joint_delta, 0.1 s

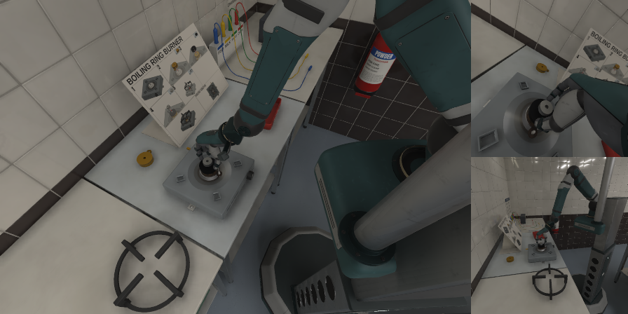R joints -66 41 123 -23 19, 246 473 110, -15 13 -98, 63 78 0, 28, tips 15 16 125, 15 75 126, 6 43 74. Torso joints 776. Base. Camera -167 387 705, 58 0 -81, -4 -100 -3

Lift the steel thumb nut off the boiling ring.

R504506516459584490t501510498i501489498m500500498 B500500500
